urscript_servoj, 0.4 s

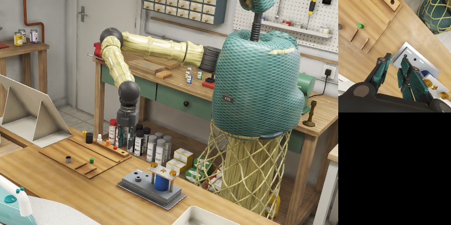R joints 103 41 73 106 -83 -79 33, 729 -133 182, 0 0 -100, -50 87 0, 27. Torso joints 693. Camera 1878 1053 1042, -70 -59 -39, -67 74 9
servoj([1.7946, 0.7119, 1.2672, 1.8426, -1.4510, -1.3746, 0.5690])
rq_move(193)
set_torso([0.693])

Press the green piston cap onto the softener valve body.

servoj([1.7912, 0.7779, 1.2680, 1.8345, -1.4609, -1.3922, 0.2022])
